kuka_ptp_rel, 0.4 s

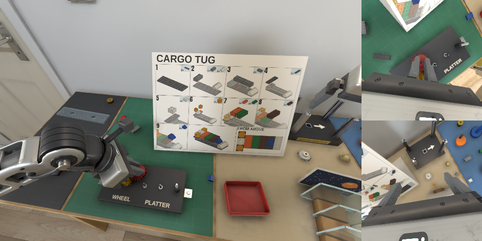R joints -8 74 29 134 -112 106 63, 344 -407 1007, 36 -22 -91, -53 -85 0, 110. L joints 40 50 -61 134 -126 77 11, 329 93 849, 20 -37 -91, -88 -47 0, 13. Torso joints 391. Base. Camera 119 -8 1263, 67 -7 -74, -10 -100 0

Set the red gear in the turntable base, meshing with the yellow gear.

R: PTP_REL {A1 0.01, A2 0.05, A3 -0.06, A4 -0.06, A5 0.01, A6 -0.06, A7 0.00}
L: PTP_REL {A1 -0.89, A2 0.01, A3 -0.61, A4 -0.89, A5 -1.09, A6 -1.16, A7 -0.61}
L: GRIP(0.0)
